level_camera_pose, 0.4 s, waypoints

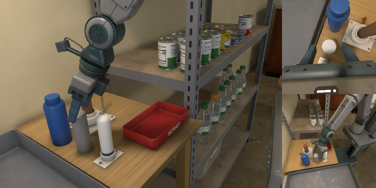R -177 289 529, -43 90 10, 21 0 98, 66. Base. Camera 418, -2 43 90, 100 6 0
R456572382457590510521500598066 B500500500

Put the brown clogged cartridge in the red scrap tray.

R458566387451586513524499597063
